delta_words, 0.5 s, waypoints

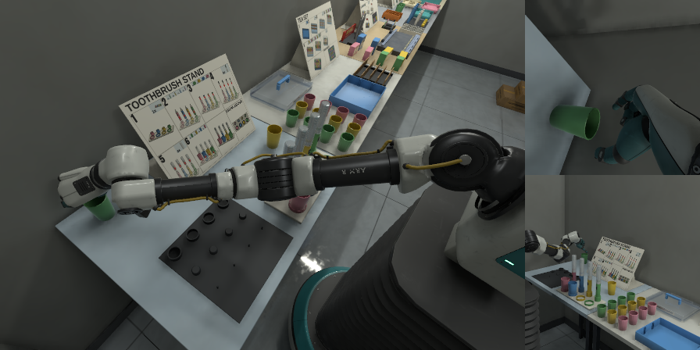R -406 533 369, -44 71 55, -78 0 -63, 47, tips 15 4 124, 15 89 126, 6 43 74, -10 40 66, -21 40 59. Base. Camera 643, 6 76 65, 100 -8 0

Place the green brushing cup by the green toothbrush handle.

R right 1 down 41 ccw 1 open 1t500500500i500500500m500500499r500500500l500500500 B500500500
